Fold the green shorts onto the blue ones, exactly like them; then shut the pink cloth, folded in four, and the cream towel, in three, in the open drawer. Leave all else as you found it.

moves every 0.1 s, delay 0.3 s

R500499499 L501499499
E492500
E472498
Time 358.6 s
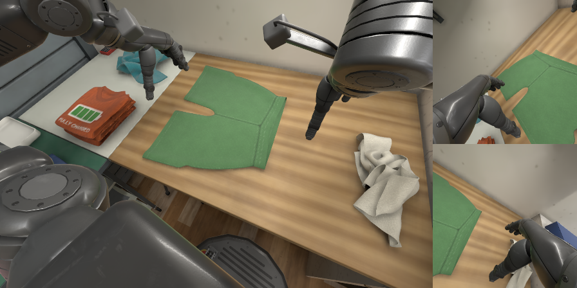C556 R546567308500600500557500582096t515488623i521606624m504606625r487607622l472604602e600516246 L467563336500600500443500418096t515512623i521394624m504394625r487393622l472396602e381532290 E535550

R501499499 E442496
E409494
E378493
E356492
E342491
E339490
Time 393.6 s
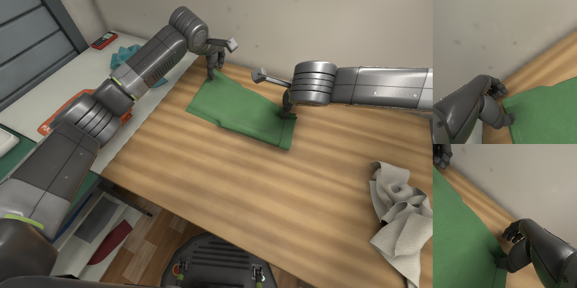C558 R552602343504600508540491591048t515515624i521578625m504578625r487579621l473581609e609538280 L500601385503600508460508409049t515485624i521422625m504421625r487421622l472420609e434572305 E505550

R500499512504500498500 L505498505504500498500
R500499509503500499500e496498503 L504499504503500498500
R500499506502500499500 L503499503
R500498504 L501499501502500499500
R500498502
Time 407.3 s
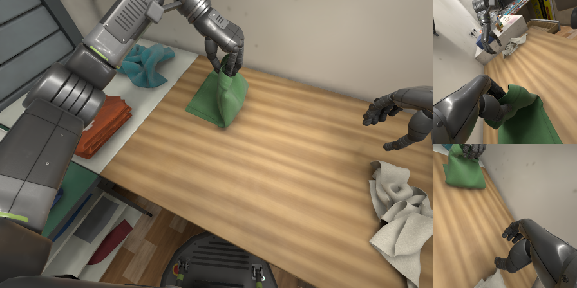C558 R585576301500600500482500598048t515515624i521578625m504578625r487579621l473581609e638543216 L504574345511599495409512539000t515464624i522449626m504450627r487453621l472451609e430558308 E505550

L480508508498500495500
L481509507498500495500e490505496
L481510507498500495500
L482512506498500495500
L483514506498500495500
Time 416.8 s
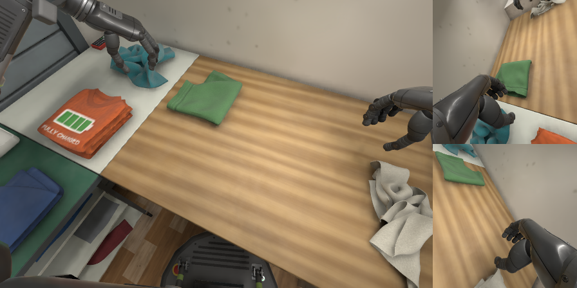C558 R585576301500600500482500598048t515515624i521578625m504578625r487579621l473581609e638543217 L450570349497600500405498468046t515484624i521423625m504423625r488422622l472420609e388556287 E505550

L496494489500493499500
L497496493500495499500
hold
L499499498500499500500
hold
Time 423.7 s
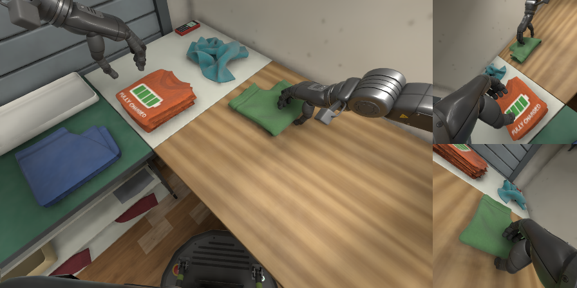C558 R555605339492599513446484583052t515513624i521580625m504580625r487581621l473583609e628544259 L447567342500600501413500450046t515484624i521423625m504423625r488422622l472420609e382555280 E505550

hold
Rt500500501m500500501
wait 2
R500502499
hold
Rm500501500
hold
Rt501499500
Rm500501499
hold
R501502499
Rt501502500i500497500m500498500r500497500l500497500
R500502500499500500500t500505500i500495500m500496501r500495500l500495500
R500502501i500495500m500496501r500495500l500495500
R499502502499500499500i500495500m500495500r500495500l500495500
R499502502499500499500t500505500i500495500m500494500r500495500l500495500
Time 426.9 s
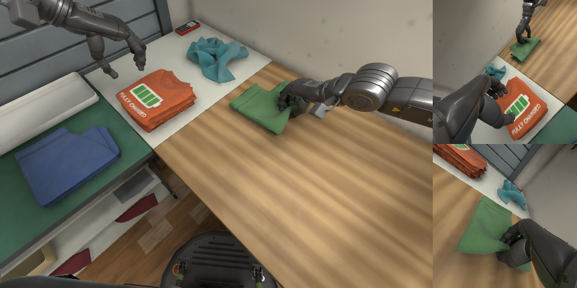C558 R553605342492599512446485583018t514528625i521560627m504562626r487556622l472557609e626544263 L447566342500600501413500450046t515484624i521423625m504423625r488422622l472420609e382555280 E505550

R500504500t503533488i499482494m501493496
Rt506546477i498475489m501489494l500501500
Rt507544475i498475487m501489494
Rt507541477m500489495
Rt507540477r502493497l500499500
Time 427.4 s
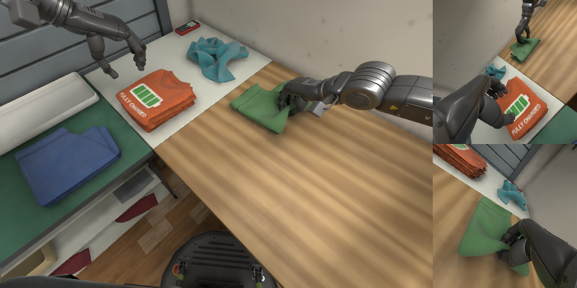C558 R553604343492599512445486583006t514535624i521555626m504557625r487552622l472553609e625544264 L447566342500600501413500450046t515484624i521423625m504423625r488422622l472420609e382555280 E505550

R502504498t507541476i498474487m500488494r502491496
Ri498473487l500498500
hold
Rm501488495
Rt507542476
Ri497472487m501487495
Ri497472486
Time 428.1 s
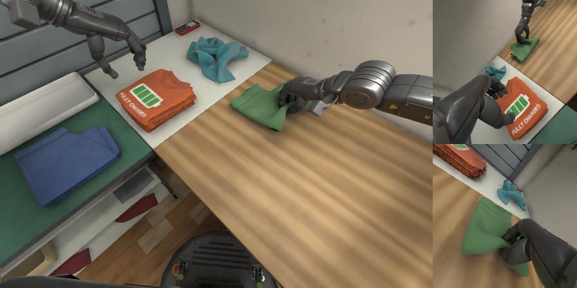C558 R553604343492599512445486583004t515537624i521555626m504557625r488551622l472551609e625544264 L447566342500600501413500450046t515484624i521423625m504423625r488422622l472420609e382555280 E505550

R501500499500500500500t507543475m501487494l500499500
R501501498499500500500i497471486m501487494
R501499498
R500496498l500499500
R499491499500501500500t507545474m501486493
R497485500i497471485
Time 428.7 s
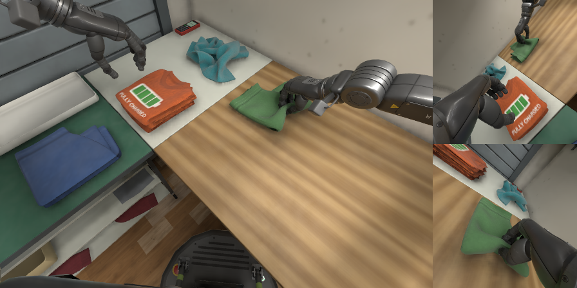C558 R552604343492599512445486582004t515536624i521554627m504556625r488550622l472550609e625544263 L447566342500600501413500450046t515484624i521423625m504423625r488422622l472420609e382555280 E505550

R496481501
R495480502
R495480503
R495480503
R495482503
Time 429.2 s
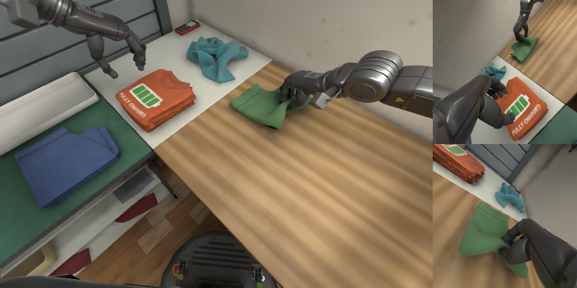C558 R551598343492599512446486583004t515536624i522554627m506556625r488549621l472549609e625542264 L447566342500600501413500450046t515484624i521423625m504423625r488422622l472420609e382555280 E505550

R495484504
R495488503
R497491502
R499494501
hold
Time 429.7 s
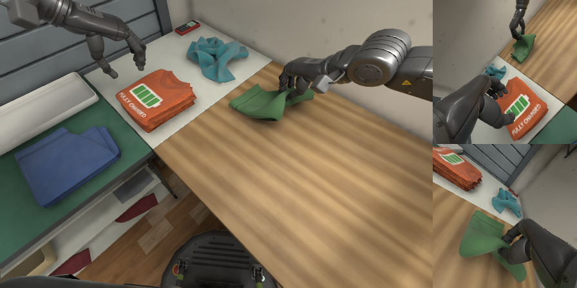C558 R549590345492599512446486583004t515536624i522554627m506556625r488548621l472549609e623539266 L447566342500600501413500450046t515484624i521423625m504423625r488422622l472420609e382555280 E505550

hold
R500499499
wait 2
R499496500
R498493502
R495486505501501500500
R493482506
R490475508501501500500
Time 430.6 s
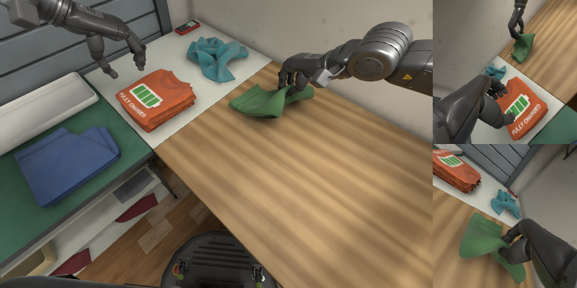C558 R548588346492599512446486583004t515536624i522554627m506556625r488548621l472549609e623538267 L447566342500600501413500450046t515484624i521423625m504423625r488422622l472420609e382555280 E505550

R488471509501502500500e490485510
R487468508e488483511
R487468506500502500500e489483509
R486467504500502500500
R485467502
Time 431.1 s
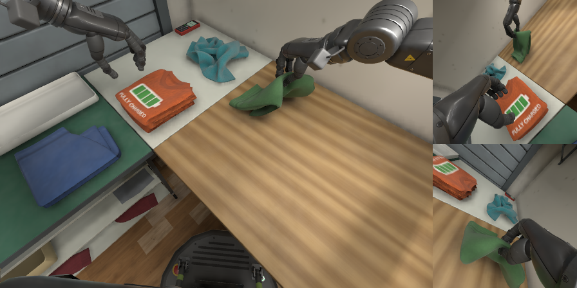C558 R543577350492599513448485584004t515536624i522554627m506556625r488548621l472549609e619533271 L447566342500600501413500450046t515484624i521423625m504423625r488422622l472420609e382555280 E505550

R484468499501502500500
R483468497501502500500
R483470493500502501500
R482472489500502501500
R483475485500502500500
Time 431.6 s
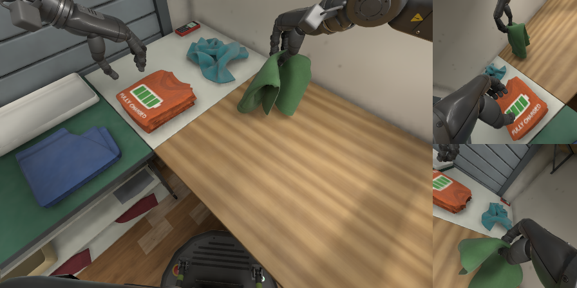C558 R537565352493599514450484585004t515536624i522554627m506556625r488548621l472549609e613526275 L447567342500600501413500450046t515484624i521423625m504423625r488422622l472420609e382555280 E505550

R482478482500502500500
R484481482500502500500
R486485482500502500500
R490490486e494487499
R494493490e496491499
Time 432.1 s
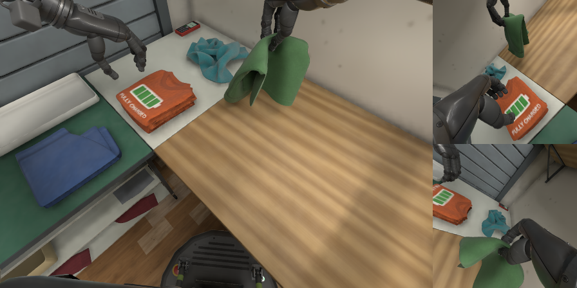C558 R528553346493599514453484587004t515536624i522554627m506556625r488548621l472549609e610519276 L447567342500600501413500450046t515484624i521423625m504423625r488422622l472420609e382555280 E505550

R498496494
hold
hold
hold
hold
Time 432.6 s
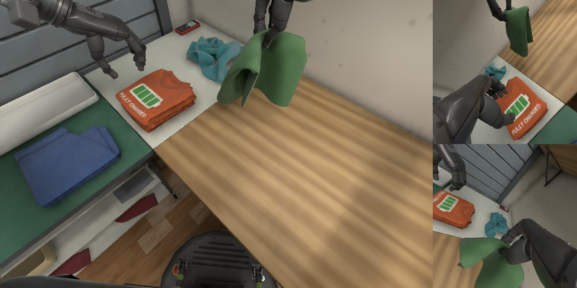C558 R524549341493599514455484588004t515536624i522554627m506556625r488548621l472549609e609515275 L447566342500600501413500450046t515484624i521423625m504423625r488422622l472420609e382555280 E505550

R500499499
hold
hold
hold
hold
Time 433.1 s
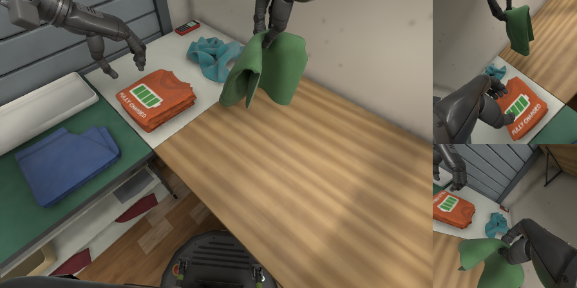C558 R524549341493599514455484588004t515536624i522554627m506556625r488548621l472549609e608516275 L447566342500600501413500450046t515484624i521423625m504423625r488422622l472420609e382555280 E505550

hold
hold
hold
hold
hold
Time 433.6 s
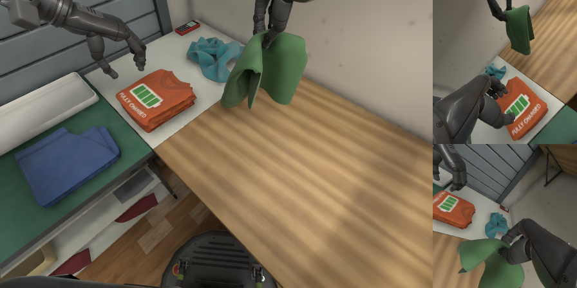C558 R524549341493599514455484588004t515536624i522554627m506556625r488548621l472549609e608516275 L447566342500600501413500450046t515484624i521423625m504423625r488422622l472420609e382555280 E505550

hold
hold
hold
hold
hold
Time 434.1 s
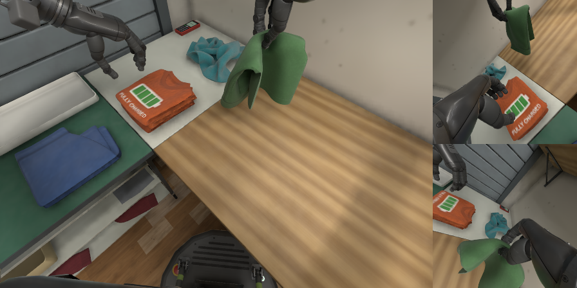C558 R524549341493599514455484588004t515536624i522554627m506556625r488548621l472549609e608516275 L447566342500600501413500450046t515484624i521423625m504423625r488422622l472420609e382555280 E505550

hold
hold
hold
hold
hold
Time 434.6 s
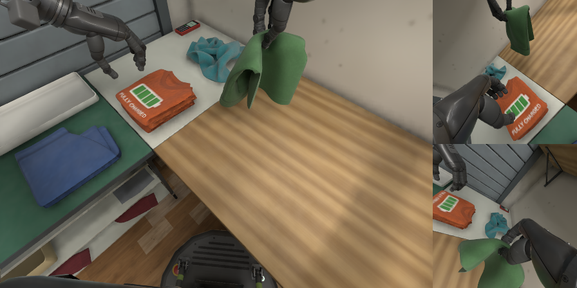C558 R524549341493599514455484588004t515536624i522554627m506556625r488548621l472549609e608516275 L447566342500600501413500450046t515484624i521423625m504423625r488422622l472420609e382555280 E505550

hold
hold
hold
hold
hold
